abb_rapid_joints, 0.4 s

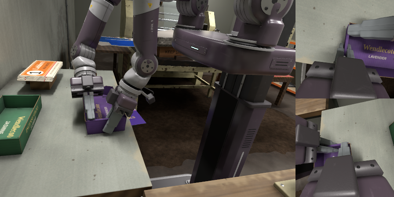R joints -18 78 0 79 -101 -48 34, 469 115 53, -10 74 -66, 99 10 -5, 0. L joints -14 39 52 93 15 -29 3, 418 125 20, 42 2 -91, 6 -100 0, 11. Torso joints 806. Base. Camera 472 639 357, -28 -87 -41, -96 26 11
T_ROB_R: MoveAbsJ [-17.9,78.5,0.2,78.7,-100.7,-48.5,34.2], vmax, fine, tool0;
T_ROB_R: g_MoveTo 0.0;
T_ROB_L: MoveAbsJ [-14.4,39.3,51.5,93.4,15.2,-28.8,2.8], vmax, fine, tool0;
T_ROB_L: g_MoveTo 10.9;
Set_torso [806.1];
Set_base [0.0,0.0,0.0];

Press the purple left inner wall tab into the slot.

T_ROB_R: MoveAbsJ [-18.7,79.7,0.1,77.6,-101.2,-47.0,35.6], vmax, fine, tool0;
T_ROB_L: MoveAbsJ [-14.4,39.1,51.5,93.6,15.3,-28.7,2.6], vmax, fine, tool0;
T_ROB_L: g_MoveTo 9.4;
Set_torso [805.1];
